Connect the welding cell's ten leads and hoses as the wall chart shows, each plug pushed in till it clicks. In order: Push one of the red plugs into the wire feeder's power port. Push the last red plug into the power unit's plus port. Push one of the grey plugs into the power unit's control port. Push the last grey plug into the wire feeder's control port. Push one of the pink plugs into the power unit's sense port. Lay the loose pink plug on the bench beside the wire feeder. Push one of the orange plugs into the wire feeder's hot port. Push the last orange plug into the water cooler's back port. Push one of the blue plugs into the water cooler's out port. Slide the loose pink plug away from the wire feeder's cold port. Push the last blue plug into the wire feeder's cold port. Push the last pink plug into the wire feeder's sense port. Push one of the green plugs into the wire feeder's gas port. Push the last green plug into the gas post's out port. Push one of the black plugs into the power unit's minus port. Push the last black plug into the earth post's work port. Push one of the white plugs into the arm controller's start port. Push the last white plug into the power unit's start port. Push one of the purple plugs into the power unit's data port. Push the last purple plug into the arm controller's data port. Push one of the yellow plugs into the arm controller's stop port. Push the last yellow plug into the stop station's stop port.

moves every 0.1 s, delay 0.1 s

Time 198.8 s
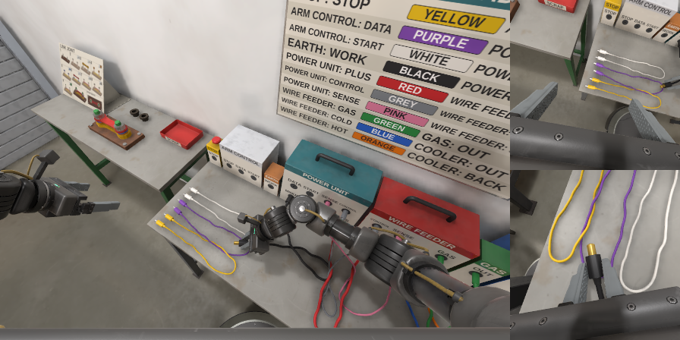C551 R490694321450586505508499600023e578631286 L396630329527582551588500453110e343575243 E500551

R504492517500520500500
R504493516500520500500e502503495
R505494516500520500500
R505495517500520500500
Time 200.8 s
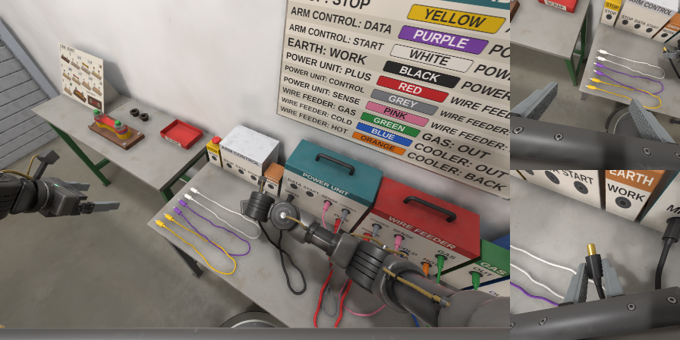C551 R502688356500587549600500501023e566633285 L397630328527582550588500453110e343575243 E500551

R508502514500520500500
R508502514500520500500
R508503514500520500500
R508504515500520500500
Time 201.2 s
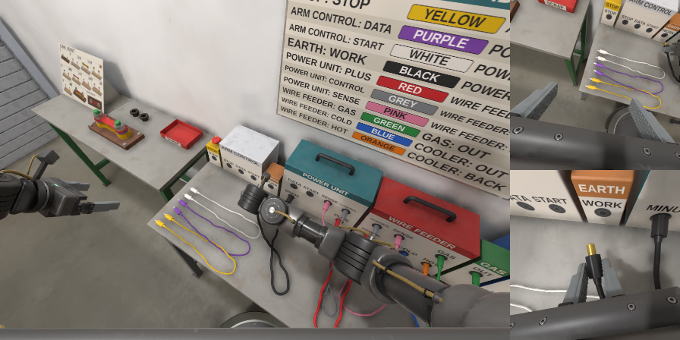C551 R504690361512587548597500476023e560631288 L396630328527582550588500453110e343575243 E500551

R509505515500520500500
R509507514500517500500
R509508515500514500500
R507508513
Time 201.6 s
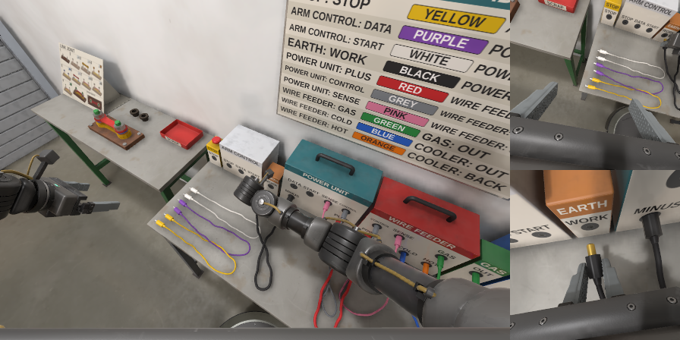C551 R509693368525587542586499450023e549626293 L397630328527582551588500453110e343575243 E500551

R505506510
R504504504500500501500
R502501501
hold
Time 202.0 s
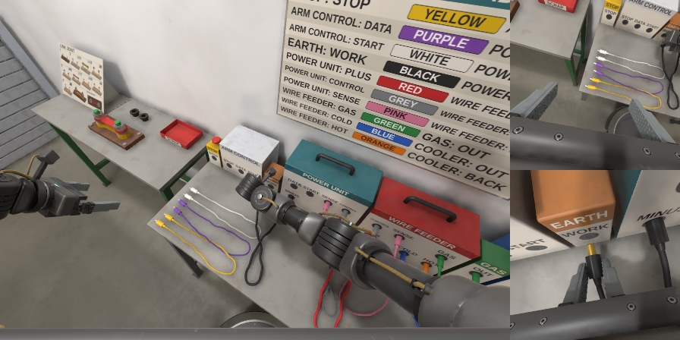C551 R510695371525587542585500448023e547625294 L397630328527582550588500453110e343575243 E500551

hold
hold
R500500500
R501500501500501500500
R503500504501501499500
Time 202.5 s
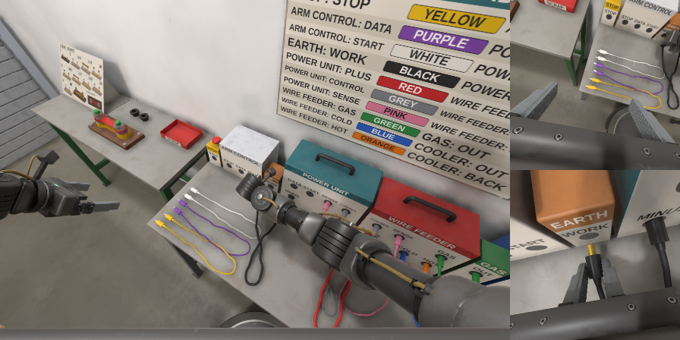C551 R510695371525587542586500448023e548625294 L397630328527582550588500453110e343575243 E500551

R504499506
R504499507
R504499507
R504500507
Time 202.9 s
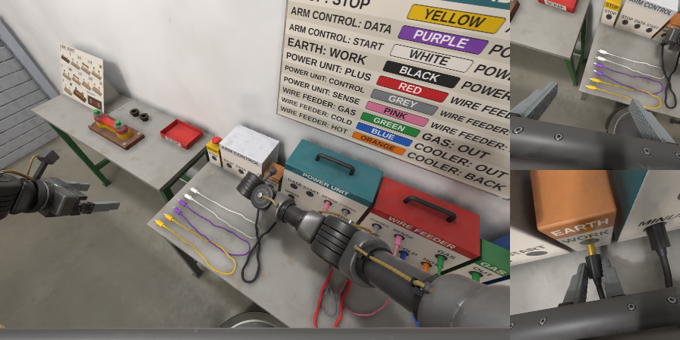C551 R511695373526587542585500447023e547624295 L397630328527582551588500453110e343575243 E500551

R504500505
hold
hold
hold
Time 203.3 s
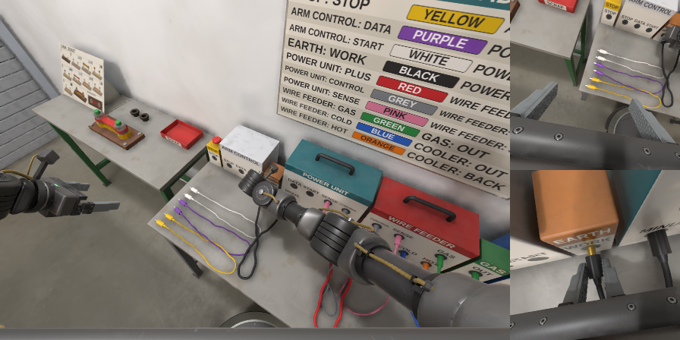C551 R512694375527587543585500447023e547623296 L397629329527582551588500453110e343575244 E500551

hold
R505501508
R509501514
R509502514
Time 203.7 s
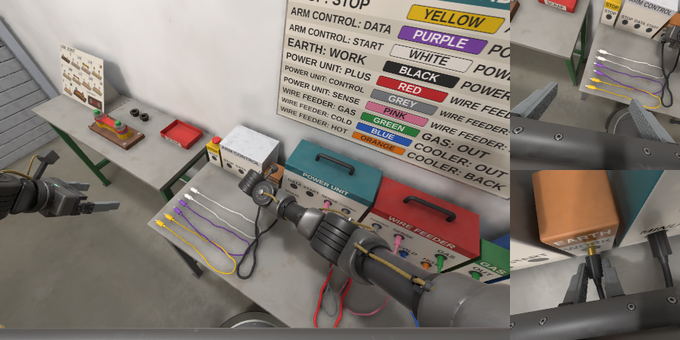C551 R513694376527586543585500447023e546623297 L397629329527582551588500453110e343575244 E500551

R507502512
hold
hold
R502502504 L508512512500496500460
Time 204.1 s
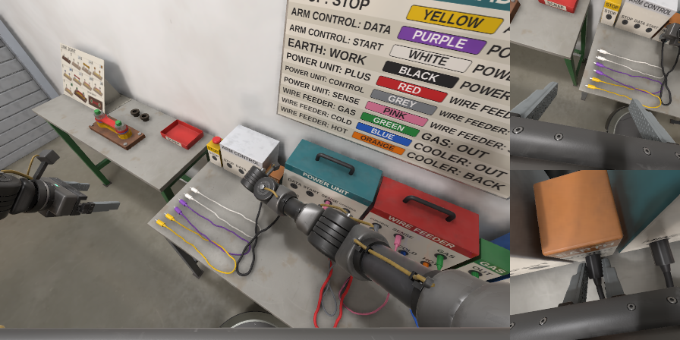C551 R514694378527587542585499447023e545621299 L397629329527582551588500453110e343575244 E500551

R500502501501500500516 L515523522500491500460
R500502500 L520528527500487500460
R500500499 L519527526500483500460
R497490493 L518526522501481500460
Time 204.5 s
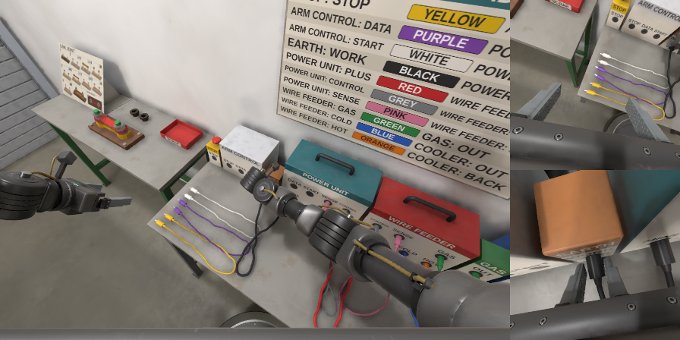C551 R514695377527587542585500447039e546622297 L402638336520582554594500465086e351593253 E500551

R493478487 L516524520501481500460e523528527
R490473482501496500500 L515523519501481500463e523523527
R492474480503492498500 L514523520501481500500
R495476479505487497500 L515524520501481500500
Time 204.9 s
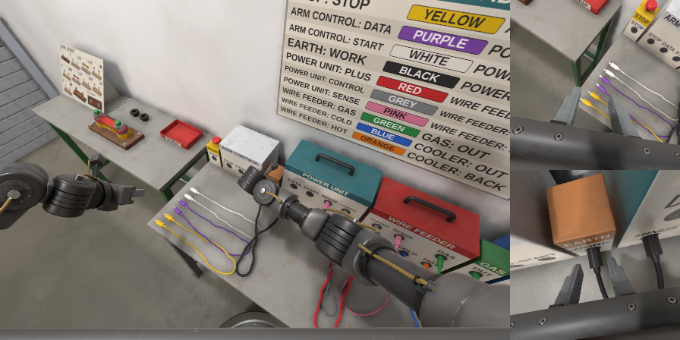C551 R511688373526586544586500449039e551625295 L408647344507581558599500488035e359602262 E500551

R499477479506484497496 L515523519501481501500
R504477479506482497500 L514523517501481501500
R507477480506481498500 L514523517500480500500
R510479481507482498500 L513523517500480500500
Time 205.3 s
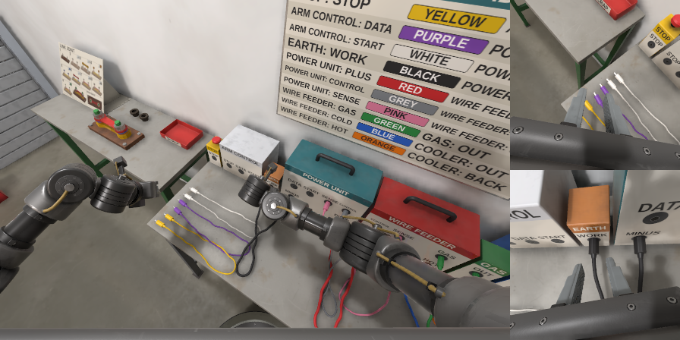C551 R511676363517581557596500472035e571628292 L414658353489581558598500519027e376615274 E500551

R512480482507482498500 L514524518501481500500
R515480484507482499500e550487501 L513524517501481501500
R517481484507481500500 L513524516501481501500
R520481484507481500500 L514524516501481500500
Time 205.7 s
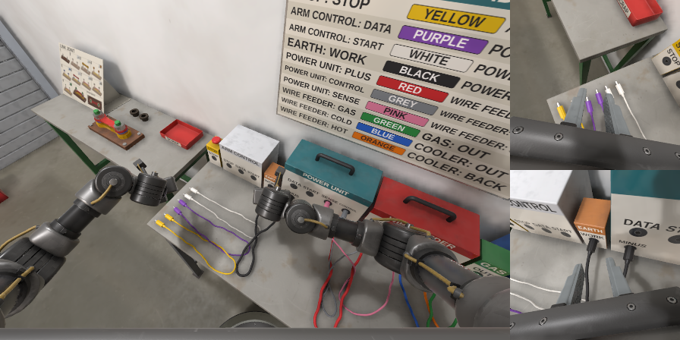C551 R516668356502574567600500497035e591623293 L420668361473580553589500545027e389621282 E500551

R521483484507481501500 L514525517501481500500
R523482484506481501500 L514526517500481500500
R525482483506481501500 L514527517500481500500
R528482482505481502500 L514527516501482500500
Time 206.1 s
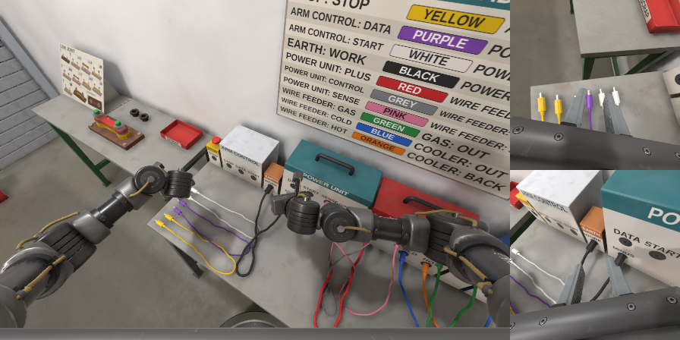C551 R525660349482567572597500524035e612611293 L426679368459580544574500567027e402620292 E500551

R532481481505481502500 L513526515501483500500
R537479479504481502500 L511524511501486500500
R541479478503482502500e555456469 L508519507501490500500
R545479478502485501500e551451467 L503511503
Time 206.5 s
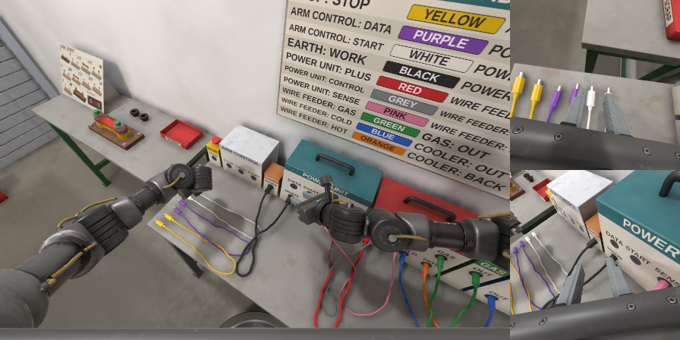C551 R536653343464562569589500546035e629601285 L430688373450579536559500581027e413619298 E500551

R547479479500488500500 L500504501
R548479479498492499500
R549480480496496497500
R551481482494499496500
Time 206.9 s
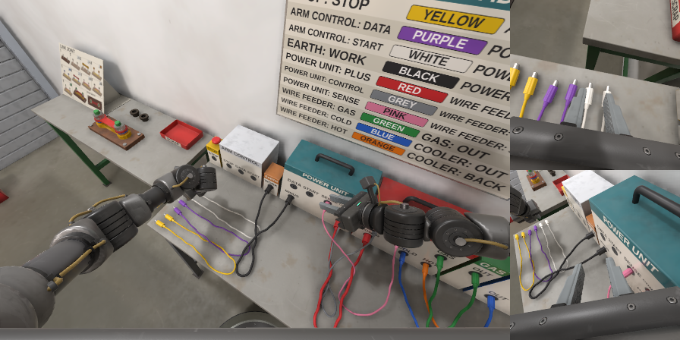C551 R555645334452562562579500561035e648582271 L431691374449579534555500583027e417618300 E500551

R553482484493502495500
R554482485492505495500
R554482487492507494500
R554482492491508494500
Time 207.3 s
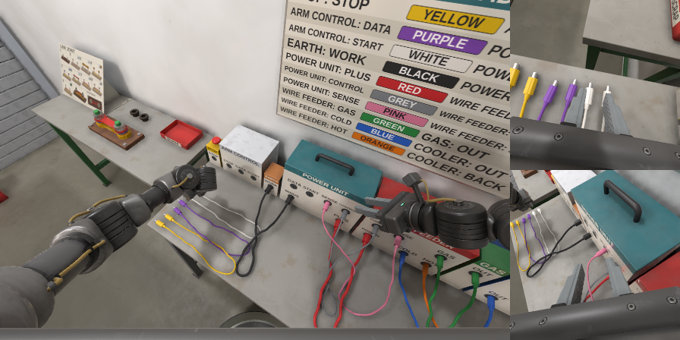C551 R577637326458570557581500559035e657565255 L431691374449579534555500583027e416619300 E500551

R552485498491508494500
R544489507492507495500
R533494513494506496500
R518498512496504498500
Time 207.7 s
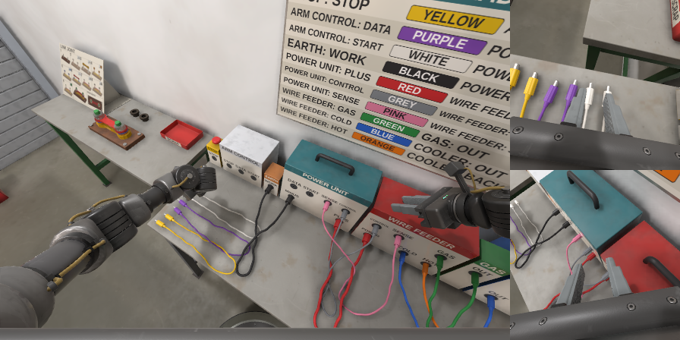C551 R599630326470580552587500550035e659556246 L431691374449579534555500583027e416619300 E500551

R507499506
hold
L500500499500499500500
hold
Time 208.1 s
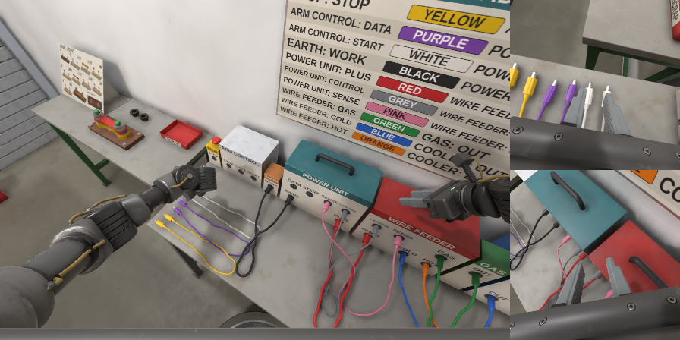C551 R602630328472582550588501548035e659556246 L431691374449579534555500583027e416619300 E500551

hold
hold
hold
R499500500
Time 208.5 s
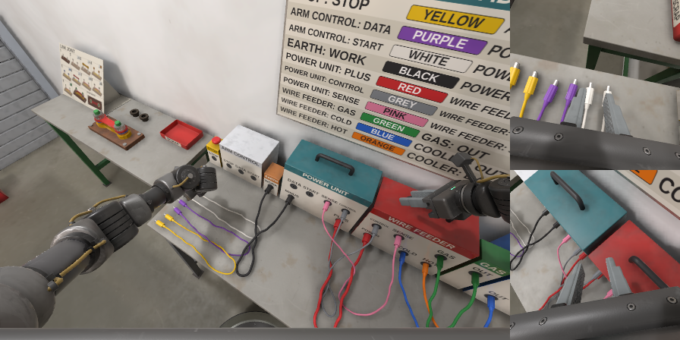C551 R602630328472582551588500548035e659556246 L431691374449579534555500584027e417619300 E500551

R499500500
hold
hold
L495514500500499500500
